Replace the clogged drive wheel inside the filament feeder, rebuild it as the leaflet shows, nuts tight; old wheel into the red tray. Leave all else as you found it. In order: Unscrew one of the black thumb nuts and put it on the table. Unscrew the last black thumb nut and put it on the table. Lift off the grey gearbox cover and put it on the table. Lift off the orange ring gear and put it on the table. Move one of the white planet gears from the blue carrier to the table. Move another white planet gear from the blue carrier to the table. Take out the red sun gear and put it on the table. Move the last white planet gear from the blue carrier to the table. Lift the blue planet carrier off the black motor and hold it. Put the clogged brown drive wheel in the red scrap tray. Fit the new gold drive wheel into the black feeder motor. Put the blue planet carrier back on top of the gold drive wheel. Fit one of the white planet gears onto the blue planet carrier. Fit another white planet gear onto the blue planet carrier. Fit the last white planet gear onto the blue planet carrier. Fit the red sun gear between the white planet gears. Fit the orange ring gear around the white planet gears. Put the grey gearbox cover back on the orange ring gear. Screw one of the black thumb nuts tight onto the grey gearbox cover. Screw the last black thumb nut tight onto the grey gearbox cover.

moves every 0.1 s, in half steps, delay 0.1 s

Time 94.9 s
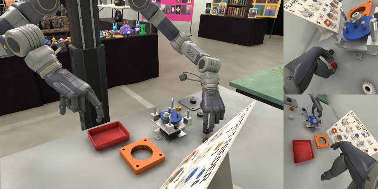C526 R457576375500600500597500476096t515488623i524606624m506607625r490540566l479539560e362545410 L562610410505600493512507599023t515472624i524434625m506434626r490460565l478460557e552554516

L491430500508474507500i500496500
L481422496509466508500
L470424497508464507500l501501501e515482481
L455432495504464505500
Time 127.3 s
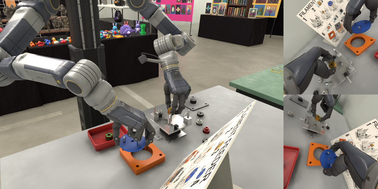C526 R494595368500600500599500512068t515505624i524590626m506588626r490543555l478542551e396545391 L528593408496600498460500592020t514472624i524438626m506437625r490457556l478458551e552554505

L498524503
L499524502
L501522503
L499516502
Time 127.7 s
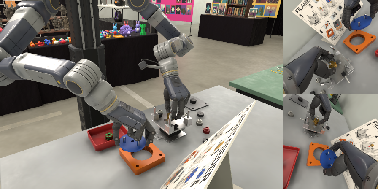C526 R494595368500600500599500512068t515505624i524590626m506588626r490543555l478542551e396545391 L528599408496600498460500592020t514472624i524438626m506437625r490457556l478458551e551556507

L499512502t501490498i499507498m500504499
L499506502t500497499i500502499m500501499
L499502502t500501500i500499500m500499500
Lt500502500i500498500m500498500
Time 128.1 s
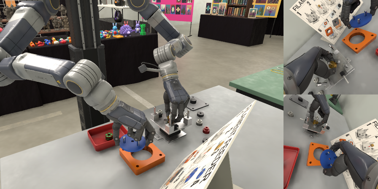C526 R494595368500600500599500512068t515505624i524590626m506588626r490543555l478542551e396545391 L528601408496600498460500592022t514474624i524437626m506436625r490457556l478458551e550556507

Lt500503500i500497500m500496500
Lt500504500i500496500m500495500
Lt501505500i500492500m500494500r500502504l501502502
Lt501502500r500501504l501503503
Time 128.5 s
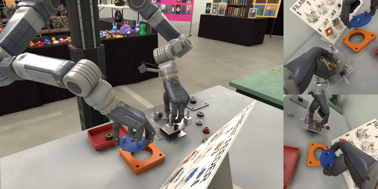C526 R494595368500600500599500512068t515505624i524590626m506588626r490543555l478542551e396545391 L528601408496600498460500592031t514478624i524432626m506431625r490458557l478459552e550556507

Lm500497500r500502507l500502505
L499496502l500501504
L499482502r500500504
R499496502 L501466503500502500500t500499500i499502499r500500504l501500504
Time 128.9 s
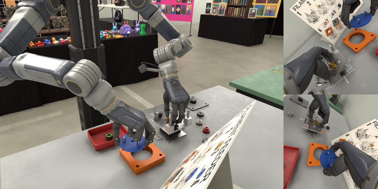C526 R494595368500600500599500512068t515505624i524590626m506588626r490543555l478542551e396545391 L528599408496600498460500592036t515478624i524428626m506428625r490460563l478461557e550556507

R501484503500498500500 L504450505501516498500t500495499i499504499m500502499r500500502l501500502e531468495
R503466506500494500500 L509440508501530494500t500499500i500502500m500502500r500500502l500500502e545450498
R514448520500488500500 L526442515501534494500t500496500i500502500m500502500r499500500e543446513
R526436535500484500500 L541454521503536495500t501492499i500504499m500504499r500500497l500499498
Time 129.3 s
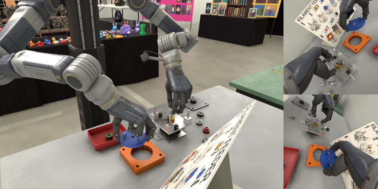C526 R495588370500600500599500516068t515505624i524590626m506588626r490543555l478542551e397542389 L531588410499600499477501597031t515476624i524430625m506430625r490459566l478461559e558547508

R542440552500482500500 L553472528502536497500t500501500i500499500m500500501r500501500l500499500
R551456564499482502500e549474479 L560488532500536500500t500504501m500499501r500500501
R558472572500482500500e555478485 L563500531500536500500r500500502
R560482576500480500500 L561510530500536500500
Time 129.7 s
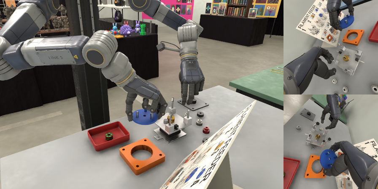C526 R506578383500600500595500530068t515505624i524590626m506588626r490543555l478542551e407537385 L544584416500600500505500600031t515476624i524430625m506430626r490460566l478460559e563537518

R560492576500480500500 L557522530499538502500
R559500575501480498500 L551532527499538502500
R559512575501482498500e565500507 L543544522500536500500
R554524570500482500500e565500512 L531554518501536498500
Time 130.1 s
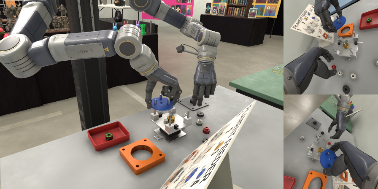C526 R520579400500600500590500544068t515505624i524590626m506588626r490543555l478542551e421536385 L556591422500600500532500595032t515477625i524430625m506430626r490460566l478460559e563537523

R541538553500484500500e553510516 L521560512501538498500
R527546538501486498500e536516518 L514562508500536500500
R513542521501490498500 L504552505500528500500
R504530509499494497500 L499534502498520499500
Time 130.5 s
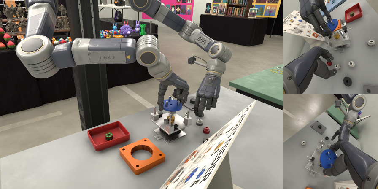C526 R527588408499600500585501553068t515505624i524590626m506588626r490543555l478542551e430539389 L560604423499600500555500584032t515477625i524430625m506430626r490460566l478460559e561541518

R498516503498496499500 L497518501499512497500
L497506501
hold
L499498502500500500500
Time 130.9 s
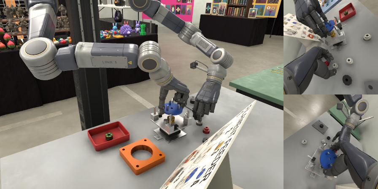C526 R528590409499600499584501555068t515505624i524590626m506588626r490543555l478542551e430540389 L560607423500600500559500580032t515477625i524430625m506430626r490460566l478460559e561543516

hold
L497498501
Rt502519499m500490499
R497500501
hold
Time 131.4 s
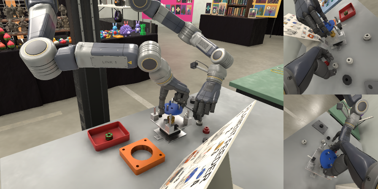C526 R528590409499600500584501555068t516505624i524590626m506588626r490543555l478542551e430540389 L560607424500600500560500580032t515477625i524430625m506430626r490460566l478460559e561543517

hold
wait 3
L496498500
hold
hold
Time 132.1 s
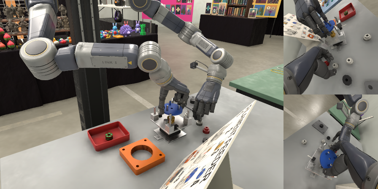C526 R528590409499600500584501555068t516505624i524590626m506588626r490543555l478542551e430540389 L559607423500600500560500580032t515477625i524430625m506430626r490460566l478460559e561543516

Rt500519499
hold
R497500501499500497500
R495502501499500495500
R495504501
R496506502
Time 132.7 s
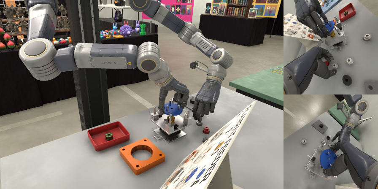C526 R527591409502600499584499555068t516505624i524590626m506588626r490543555l478542551e429541389 L559607423500600500560500580032t515477625i524430625m506430626r490460566l478460559e561543516

R497506501498500499500
R497506501
R497510501
R497514501t499519499
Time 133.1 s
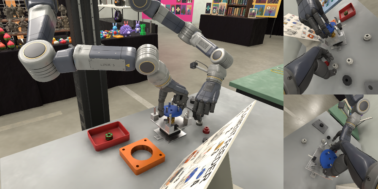C526 R527593409502600498584499555068t516505624i524590626m506588626r490543555l478542551e429542390 L559607423500600500560500580032t515477625i524430625m506430626r490460566l478460559e561543516

R497516501
R497518501
R496516502
R498512503
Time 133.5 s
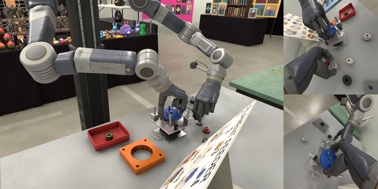C526 R527597409502600498584499555068t515505624i524590626m506588626r490543555l478542551e429544391 L559607423500600500560500580032t515477625i524430625m506430626r490460566l478460559e561543516

R499508502t500509500i499495500m500495499
R497504501t501500500i500501500m500499500
Rt500499500i500502500m500502500
Rt500498500i500503500m500503500
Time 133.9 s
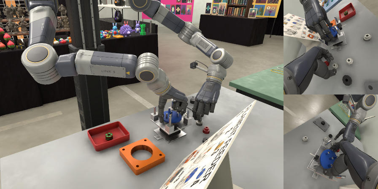C526 R527599409502600498584499555071t515504624i524591626m506588626r490543555l478542551e429544392 L559607423500600500560500580032t515477625i524430625m506430626r490460566l478460559e561543516

Rt500497500i500504500m500504500
Rt500492500i500507500m500508500r500499502l500499501
Rt500494500i500504500r500498506l501498505
Rr500499504l500499504
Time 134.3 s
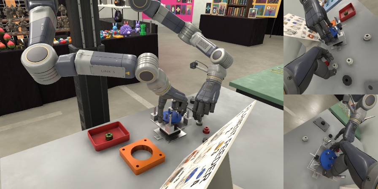C526 R527599409502600498584499555085t515497624i524598626m506596626r490542558l478541552e429544392 L559607423500600500560500580032t515477625i524430625m506430626r490460566l478460559e561543516

Rr500497504l501498504 L498506499
Rr500499505l500499504 L498518499
Rl501499504 L498526499
L497526501
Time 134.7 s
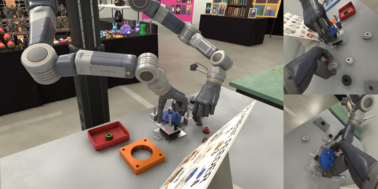C526 R527599409502600498584499555086t515496624i524597626m506598626r490540564l478539558e429544392 L560611423500600500559500580032t515477625i524430625m506430626r490460566l478460559e560544515

Rr500500502l500500502 L497518501t500493500i500505500m500506500
Rr500500501l500500501 L497510501
L497504501t500493500i500505500m500506500
Lt500495500i500505500m500506500
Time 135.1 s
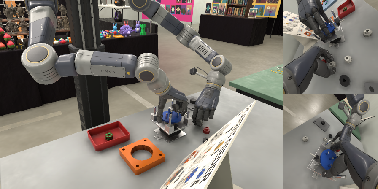C526 R527599409502600498584499555086t515496624i524597626m506598626r490540566l479539560e429544392 L559614423500600500560500580021t515471625i524434625m506436626r490460566l478460559e559546515

Lt500495500i500505500m500506500
Lt500500499i500505500m500501500
Lt500496499i500501500m500502499
Lt500490497i499502499m500504498r500500498l501500499
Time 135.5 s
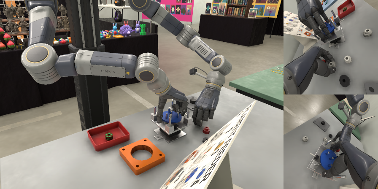C526 R527599409502600498584499555086t515496624i524597626m506598626r490540566l479539560e429544392 L559614423500600500560500580017t515471625i524438626m506438626r490460566l478460559e559546515

Lt501486496i499504498m500506497r500500497l501500497
R497494501 L497496501t501489497i499504498
R497484501 L497494501r500500497
R498468499 L497486501500504500500t500491498r500500497l500500498
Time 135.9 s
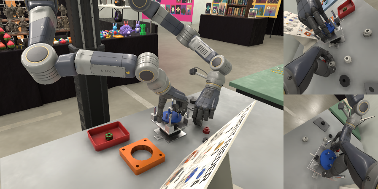C526 R527597409502600498584499555086t515496624i524597626m506598626r490540566l479539560e429544391 L559614423500600500559500580015t516468624i524437625m506438625r490460563l479460557e559546515

R497454501e503476486 L497474501500510500500m500505498l501500498e512482491
R482444495502506501500 L494460499500518500500t500490497r500500497l501499498e518474485
R458436481503518502500 L489448496500528500500l500499498e519472479
R433442469503526502500 L482440492500534500500t500489497r500499497l500500498e518472469
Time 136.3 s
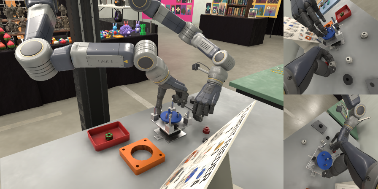C526 R524585407501600499587499549086t515496624i524597626m506598626r490540566l479539560e424539387 L559606423500600500570500571015t516468624i524437625m506438625r490460560l479460554e562541513

R414458460503530502500 L473440487500534500500i499505499l500500498e516470463
R406474458503530502500 L465446485500534500500m500506498r500499498l500499498e514472460
R405482457501530503500 L460454482500534500500e511476456
R405486457499530502500 L455462479500534500500e506480448
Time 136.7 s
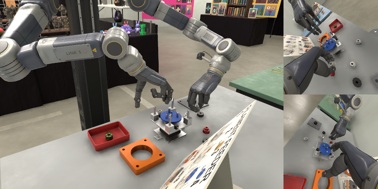C526 R504578397500600500596499528086t515496624i524597626m506598626r490540566l479539560e403540386 L552594419500600500586500550015t516468624i523437625m507438626r490459557l478459552e565535505

R405490457500528500500 L449468476500534500500r499499499e502482444
R406492455502528501500 L446474474502532501500e498484443
R403494456501530503500 L443480475502532501500e493486439
R403496456499530502500 L443486475500534500500e490488437
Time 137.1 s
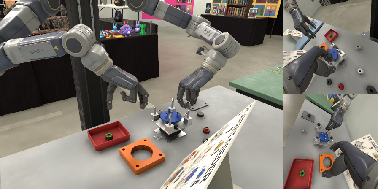C526 R483577387501600501600499505086t515496624i524597626m506598626r490540566l479539560e382542394 L540588413500600500596500527015t516468624i523437625m507438626r490458556l478458551e565531493

R405496457499530502500 L444490473500534500500e485490438
R411498458501528503500 L444492473500534500500e480490434
R420498463502524501500 L444494473500534500500e476490433
R435498472500520500500 L453502478500528500500e475494442
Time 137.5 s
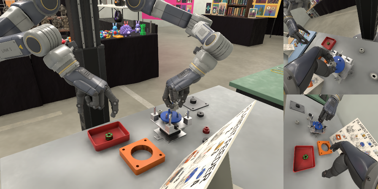C526 R463576378501600501599500484086t515496624i524597626m506598626r490540566l479539560e366544405 L528587407500600500600500500015t516468624i523437625m507438626r490458556l478458551e561529479

R455498481499514502500 L465510485500522500500
R474500490499508502500 L481510494499514502500
L493506501499506502500
hold
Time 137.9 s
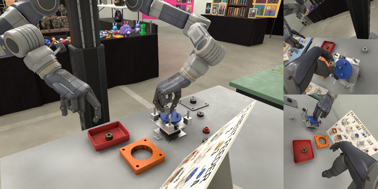C526 R456576375500600500597500477086t515496624i524597626m506598626r490540566l479539560e362544410 L523588404499600500599501489015t516468624i523437625m507438626r490458556l478458551e558529473

L501500503
hold
R499498502
hold
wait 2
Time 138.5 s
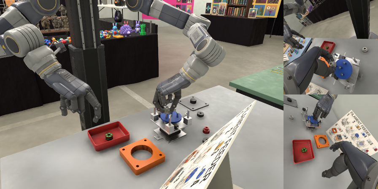C526 R456576375500600500597500477086t515496624i524597626m506598626r490540566l479539560e362544410 L523589404499600500599501489015t516468624i523437625m507438626r490458556l478458551e558529473

hold
hold
R502500504 L501500505
hold
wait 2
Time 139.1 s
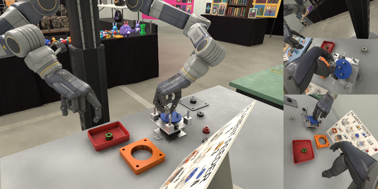C526 R457576375500600500597500477086t515496624i524597626m506598626r490540566l479539560e362544410 L523589405499600500599501489015t516468624i523437625m507438626r490458556l478458551e558529473

L501502503498500499500
L503504502
L502506504
L501506503
L501506503
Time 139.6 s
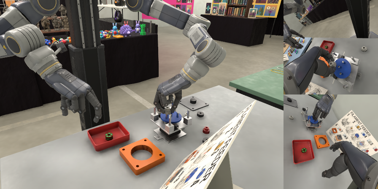C526 R457576375500600500597500477086t515496624i524597626m506598626r490540566l479539560e362544410 L523590405500600500599500489015t516468624i523437625m507438626r490458556l478458551e558530473

L499508502
L499514502
L501522503t500488497r500499499
L501524503t500487496m499507498
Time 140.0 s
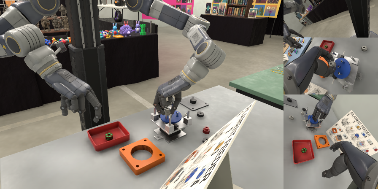C526 R457576375500600500597500477086t515496624i524597626m506598626r490540566l479539560e362544410 L523592405500600499599500489015t516468624i523438625m507439625r490458556l478458551e557531473

L502518504t500490497i500504499m499505498
L501506503t500497499i500502500m500502499
L501502503t500501500i500499500m501500499r500501500
Lt500503500i499498500m501499499
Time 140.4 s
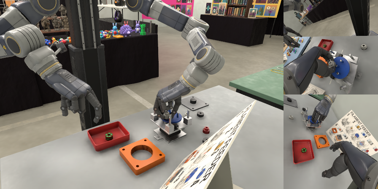C526 R457576375500600500597500477086t515496624i524597626m506598626r490540566l479539560e362544410 L523595405500600500599500489016t515468624i524437626m506437626r490457556l478458551e556532473

Lt501504500i499497499m500497499
Lt501505500i500496500m500496500
Lt500506500i500494500m500493500r500502503l500501501
Li500496500m500495500r500501506l500502505
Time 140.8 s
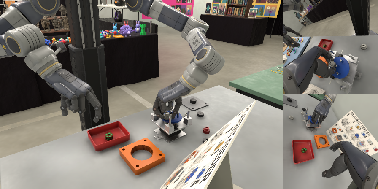C526 R457576375500600500597500477086t515496624i524597626m506598626r490540566l479539560e362544410 L524595405500600500599500489025t516473624i523433625m507434625r490458556l478459551e556532473

Li500498500r500501505l500501504
L498496503l500501503
L498478503r500500502l500500502
L499456506r500500502e512476502
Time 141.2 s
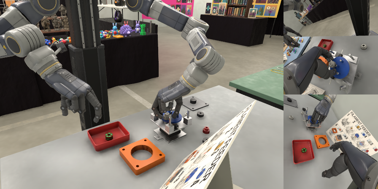C526 R457576375500600500597500477086t515496624i524597626m506598626r490540566l479539560e362544410 L523595405500600500599500489032t515477624i523430625m507430625r490460562l478460556e557532473

L499438522500494500500r500500502l501500502
L497432546500486500500r500500502
L496454576500482500500r500500502l501500502
L495486598500482500500r500500502e529514602
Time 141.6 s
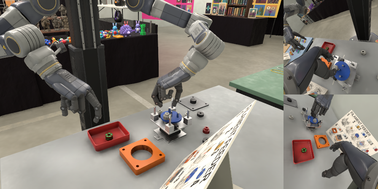C526 R457576375500600500597500477086t515496624i524597626m506598626r490540566l479539560e362544410 L523582411500600499600500496032t515477624i523430625m507429625r490460564l479461558e564529485

L493514604500484500500e518522609
L494534600500484500500e505528609
L493556586502482501500e490538598
L495574569502482501500e480540583
